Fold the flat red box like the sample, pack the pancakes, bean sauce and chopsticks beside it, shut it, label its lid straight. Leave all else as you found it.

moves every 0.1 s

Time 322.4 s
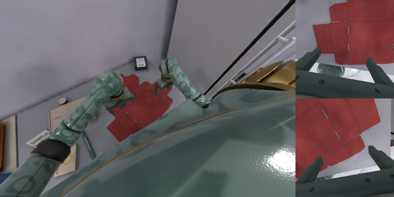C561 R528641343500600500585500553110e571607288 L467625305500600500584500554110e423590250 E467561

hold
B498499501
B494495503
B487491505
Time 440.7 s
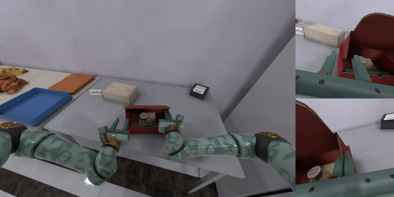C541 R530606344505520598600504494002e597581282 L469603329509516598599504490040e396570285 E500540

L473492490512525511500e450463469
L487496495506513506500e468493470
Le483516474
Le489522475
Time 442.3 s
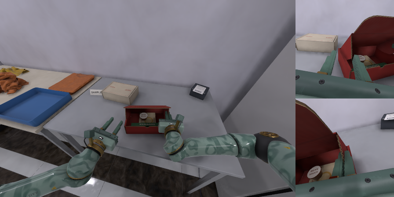C541 R530607344505520598600504494002e597581282 L462601326531507595593517469040e380591243 E500540

Le514522473
L500499500e517523472
Le520523472
Le523522473
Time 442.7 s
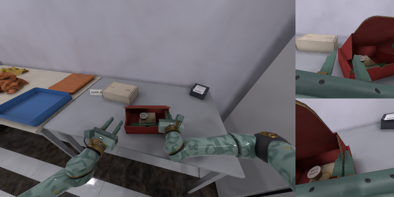C541 R530606344505520598600504494002e597581282 L462601327531507595593517469040e387600231 E500540

L499497500503504502504e511510479
L495490499509518508500
L492483499515532514500
L493480499518539517500
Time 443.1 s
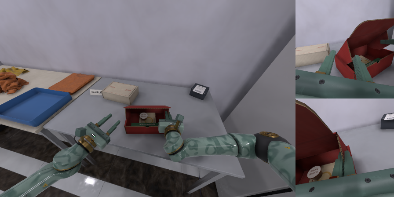C541 R530607344505520598600504494002e597581282 L460596326558500582576535446044e381594228 E500540

L498480499518541518500
L504478500518540518500
L509475502518540517500
L515473505518540517500
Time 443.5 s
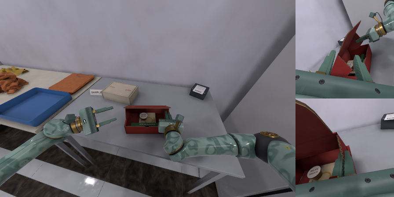C541 R530607344505520598600503494002e597581282 L462586327593503537526566429044e376587239 E500540

L516475506516535516500
L510485504509521510500
L503495500
hold
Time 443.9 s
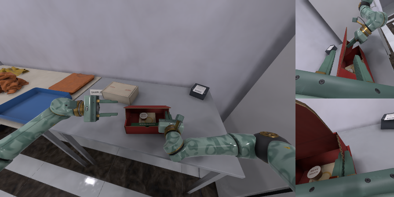C541 R530607344505520598600504494002e597581282 L466581328599511513500576434044e379582257 E500540

hold
hold
L510501501
L519502502
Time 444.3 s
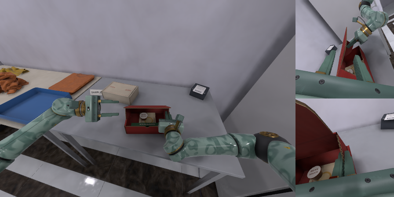C541 R530607344505520598600504494002e597581282 L468581329599511513500575434044e380583257 E500540

L524502503499500500500
L524502503
L524502502
L521502502500500500460
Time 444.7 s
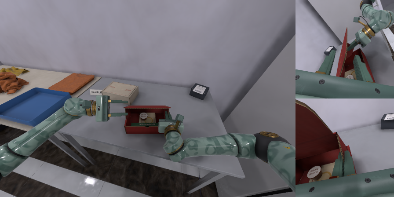C541 R530607344505520598600503494002e597581282 L478582330599511512500575434044e385585262 E500540

L513501501499500500460
L505500500499499500460
L501500500500499500488
hold
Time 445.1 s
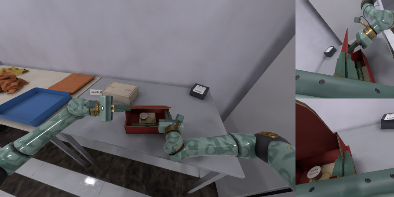C541 R530607344505520598600504494002e597581282 L481582330598511513500575433002e386586263 E500540

L500500500
R500500500500500500516
R500500500500498498500 L500501500501500500500
R500500498501496496500 L500501499502500500500
R500497487501497497500 L500502499504500500500
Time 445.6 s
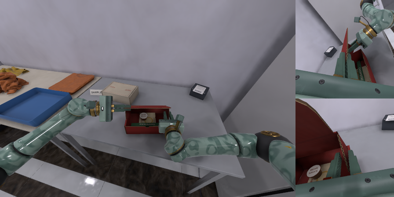C541 R530607344503520598600501497018e598580282 L481583330598511513500576435002e386586263 E500540

R500494474 L500502498506500500500
R501492466499500500500e505509490 L500504497510500500500
R505492467496500500500 L500505496515500500500
R522491479482500500500 L500507496520500500500
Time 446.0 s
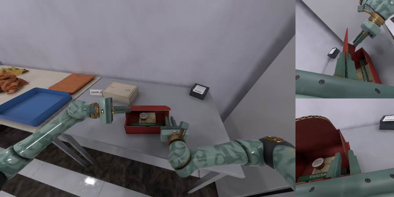C541 R530604331502522598600500498018e601583278 L481584329598509515500584446002e387588261 E500540

R539490492467500499508e540464491 L500508496523500500500
R547489507459500499500e542443495 L500509497526500500500
R545487521457500499535e531438499 L501510497529500500500
R528482536458501500500 L500512498532500500500
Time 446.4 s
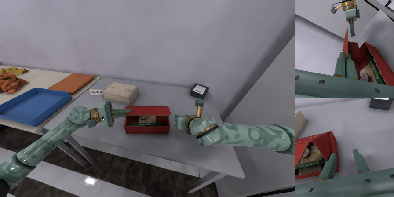C541 R548600333503569573600498498056e616563275 L480588327599503517500598479002e389594256 E500540

R507478544461501501515 L500513499535500500500
R485481543465501501500 L500514502536500500500
R469487538469500500500 L500513503536499500500
R456494529475500500500 L500512504536499500500
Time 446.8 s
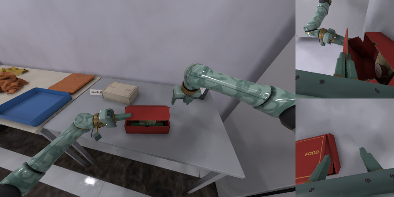C541 R544593350501596529600500498071e601550292 L480594328599495516500596529002e395601253 E500540

R445500520481500500500 L500512505536500500500
R440506512488500500500 L500510506533500500500
R438511507494500499500 L500508506529499500500
R439516503497501499500 L500504504519499500500
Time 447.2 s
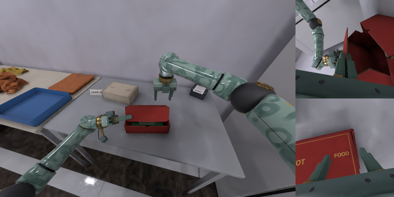C541 R520594357500600508600500499071e571546302 L480599330598488512501573569002e402605255 E500540

R442520500 L500500501506500500500
R458521496 L501494496487500500500
R476519492501500500500 L501489491470500500500
R491513493 L501486490462500500500
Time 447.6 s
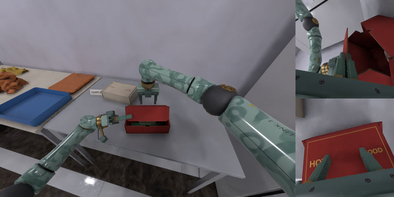C541 R502602357501600506600499498071e553549303 L481597330598490515500582557002e400604254 E500540

L500486491462501500518
R499502499 L500488495470501500500
L499492497480501500500
L489495496488501500500
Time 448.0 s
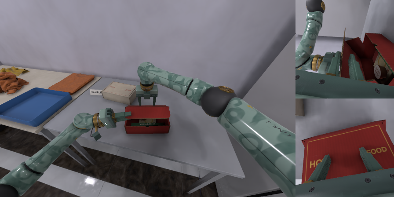C541 R501603356501600507600499498070e553550303 L481593327598497517500598518020e393599253 E500540

L476496495492500500497
L472496494495502504500
L475495494496505509495
L486493496497508516500
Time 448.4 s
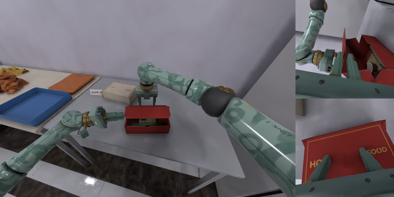C541 R501603356501600507600499498071e553550303 L471591326599503516496600507012e385592252 E500540

L496491498499511522496
L500490499500513526500
L500490500500513527494
L501490500500513527500
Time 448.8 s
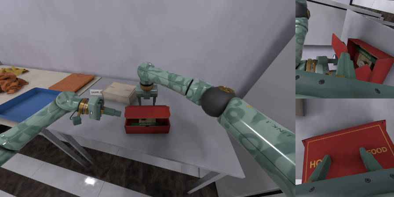C541 R501603356501600507600499498071e553550303 L469587325592539498462592509000e381577265 E500540

L503490499499513526500
L518494498499510518500
L537500498500505509500
L549504496
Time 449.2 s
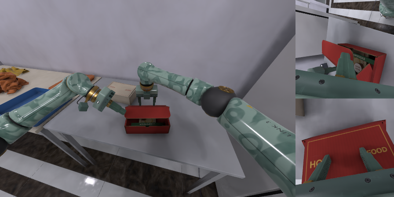C541 R501603356501600507600499498071e553550303 L477585324577562485440579515000e388569279 E500540

L550504496
L534503497e522510512
L514501499
hold
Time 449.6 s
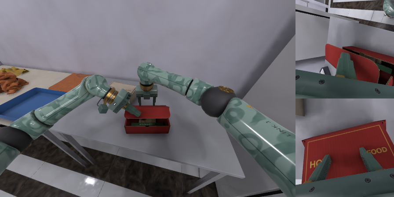C541 R501603356501600507600499498070e553550303 L491587323577562485440578515000e397572284 E500540

hold
hold
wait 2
L499499499
hold
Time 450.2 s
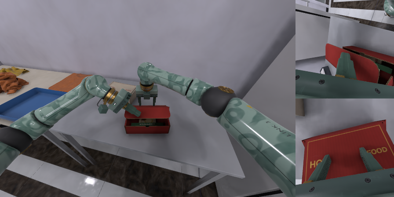C541 R501603356501600507600500498071e553550303 L491587323577562486440579515000e397573284 E500540

hold
hold
L501504499501500500500
R501502499 L501510500504500500500
L501514500513500500500
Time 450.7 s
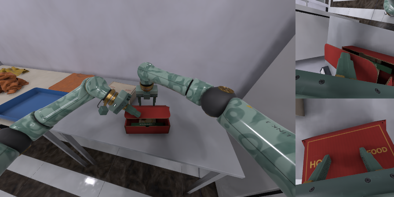C541 R501603356501600507600500498071e553550303 L491589323577562487440578517000e396574283 E500540

R501503498 L500515501522500500500
R501503497 L500516502528500501500
R501503497 L500516505531500501500
R501503497 L500516507533500500500
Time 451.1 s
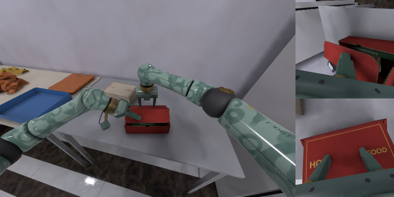C541 R501604356501600507600500498070e554551303 L491594324577563507440568541000e392577277 E500540

R500503497 L500515508534500500500
L500512508534499500500
R500502498 L500510509533499500500
R500502498500499500500 L500509508530500500500
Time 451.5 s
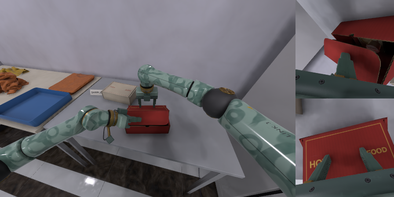C541 R501605355501600507600500498070e554552303 L491601328577550540439537570000e388584268 E500540

R500502498 L500507507524500500500
R500502498 L499504505514500500500
hold
L500500503501499501500
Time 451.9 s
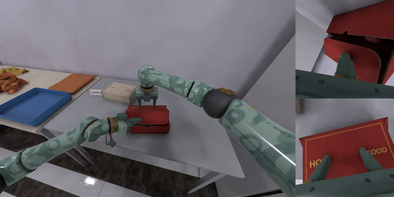C541 R501605355500600508600500498071e555552303 L491603329577540549440520578000e388588263 E500540

hold
L500499502
L500500502501500500500
R500502498 L500502503506500500500
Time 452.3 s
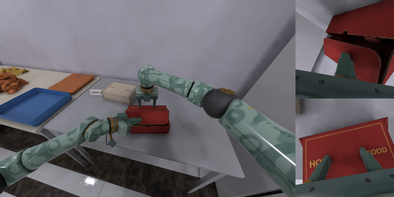C541 R501605355500600508600500498071e555552303 L491603329577540550440519578000e388589263 E500540

R500503498 L499505505512500500500
L500506507520500500500
R500503498 L500507509524499500500e511525478
R500505497 L500509506522499500500e513526477
